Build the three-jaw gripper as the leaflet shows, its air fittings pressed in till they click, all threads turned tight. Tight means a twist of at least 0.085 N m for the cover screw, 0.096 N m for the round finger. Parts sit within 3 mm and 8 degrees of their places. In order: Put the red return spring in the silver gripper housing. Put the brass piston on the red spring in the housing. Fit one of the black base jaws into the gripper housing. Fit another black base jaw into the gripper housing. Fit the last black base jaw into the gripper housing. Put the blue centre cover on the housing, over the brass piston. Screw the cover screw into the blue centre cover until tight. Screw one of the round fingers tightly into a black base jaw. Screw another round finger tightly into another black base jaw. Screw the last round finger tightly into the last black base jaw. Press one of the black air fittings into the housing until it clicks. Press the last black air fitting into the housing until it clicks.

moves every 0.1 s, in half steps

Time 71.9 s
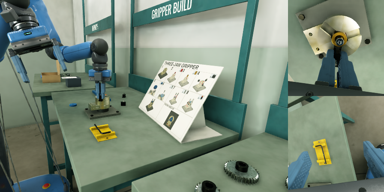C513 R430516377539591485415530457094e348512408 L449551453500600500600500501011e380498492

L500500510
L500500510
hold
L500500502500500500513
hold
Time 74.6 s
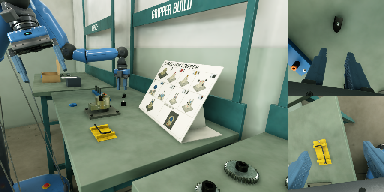C513 R430516377539591485415530457094e348512408 L464558533500600500596500473034e385499521

L513528576500508498500
L508530551
L505518524
hold
hold
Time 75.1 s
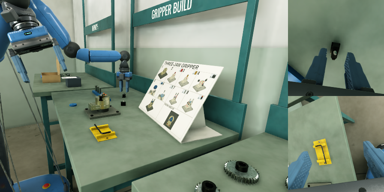C513 R430516377539591485415530457094e348512408 L466563542501600500596499471034e388497526

hold
L498500500
hold
hold
L500500500
hold
L500500500
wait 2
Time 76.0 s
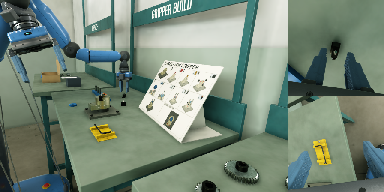C513 R430516376539591485415530457094e348512408 L466563542501600500596499471034e388497526

L498512500500502500500
L498526500
L498532500
L498528500500502500500
L498516500
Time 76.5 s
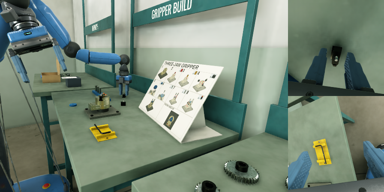C513 R430516377539591485415530457094e348512408 L466569542500600500595500469034e388497526

hold
hold
L500498500500500500466
hold
hold
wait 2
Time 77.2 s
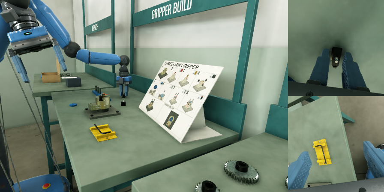C513 R430516377539591485415530457094e348512408 L466570542500600500595500469019e388496526

hold
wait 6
L500498498
hold
hold
hold
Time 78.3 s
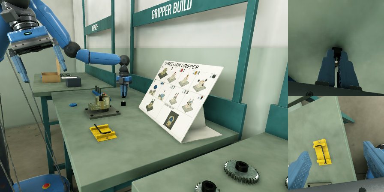C513 R430516377539591485415530457094e348512408 L466570542500600500595500469011e389496526

L494472489500494500500
L488450471500484500500
L475456440500468500500
L465468411500454502500
L459474398500448502500
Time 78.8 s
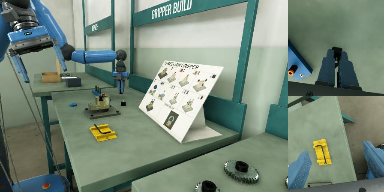C513 R430516377539591485415529457094e348512408 L461561530500600500600500491011e381501520

L459476398500446500500
L459478400500446500500
L461478398498446502500
L461478398498446502500
L459478398500446500500
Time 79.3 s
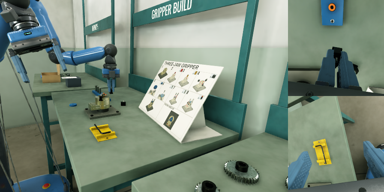C513 R430516377539591485415530457094e348512408 L450554502500600500591499541011e371506512

L459478398500446500500
L459478398498446502500
L461478398498446502500
L462482405500448500500
L470500427500460500500
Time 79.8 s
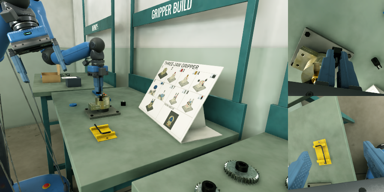C513 R430516376539591485415530457094e348512408 L439548474501600501559499580011e367507504

L481518451498474500500
L491516476498486500500
L497506493
hold
hold
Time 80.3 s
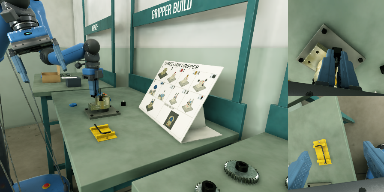C513 R430516377539591485415530456094e348512408 L437551468501600500549499587011e366507502

hold
L505498497
L509498496
L509498494
L509500494
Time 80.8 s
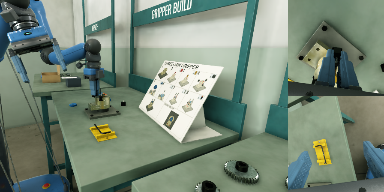C513 R430516376539591485415530457094e348512408 L439551467501600500549499587011e367506502

L509500494
L509498496
L509498496
L511498494
L511498494
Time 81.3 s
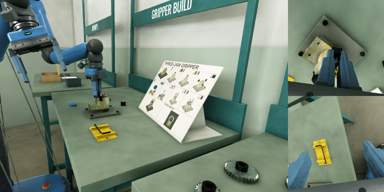C513 R430516377539591485415530457094e348512408 L441551465500600500549500587011e370505500

L509498496
L509498496
L509498496
L505498497500500500500
L502500498500500500513
